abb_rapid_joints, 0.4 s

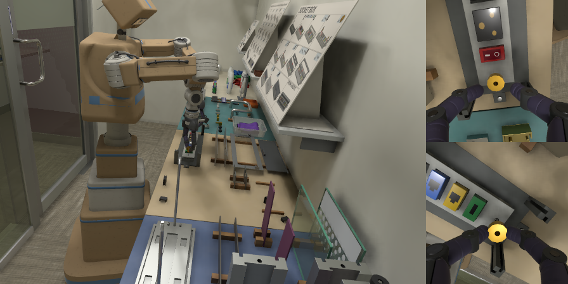R joints 105 21 -116 121 -66 0 -99, 315 -181 70, 1 -1 -100, 28 -96 1, 16, tips 0 -17 145, 0 16 146. L joints 101 5 -110 89 -71 10 154, 388 96 76, -1 0 -100, -94 34 1, 31, tips 0 24 146, 0 -24 146. Torso joints 471. Base. Camera 76 -1330 627, 26 88 -40, 96 -24 12
T_ROB_R: MoveAbsJ [105.3,20.9,-115.9,120.8,-66.2,0.1,-99.1], vmax, fine, tool0;
T_ROB_R: g_MoveTo 16.3;
T_ROB_R: Set_thumb [0.0,-16.6,144.6];
T_ROB_R: Set_index [0.0,16.4,146.0];
T_ROB_L: MoveAbsJ [100.8,4.6,-109.9,88.9,-71.0,9.6,154.2], vmax, fine, tool0;
T_ROB_L: g_MoveTo 31.2;
T_ROB_L: Set_thumb [0.0,24.0,146.1];
T_ROB_L: Set_index [0.0,-23.8,146.5];
Set_torso [471.5];
Set_base [0.0,0.0,0.0];

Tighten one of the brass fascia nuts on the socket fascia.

T_ROB_R: MoveAbsJ [104.9,20.7,-115.7,121.5,-66.5,-1.3,-95.2], vmax, fine, tool0;
T_ROB_R: g_MoveTo 1.7;
T_ROB_R: Set_thumb [0.0,-0.5,137.3];
T_ROB_R: Set_index [0.0,-6.6,136.0];
T_ROB_L: MoveAbsJ [100.7,4.6,-110.0,88.8,-71.0,9.6,154.1], vmax, fine, tool0;
T_ROB_L: g_MoveTo 31.1;
T_ROB_L: Set_thumb [0.0,23.8,146.4];
T_ROB_L: Set_index [0.0,-23.4,146.5];
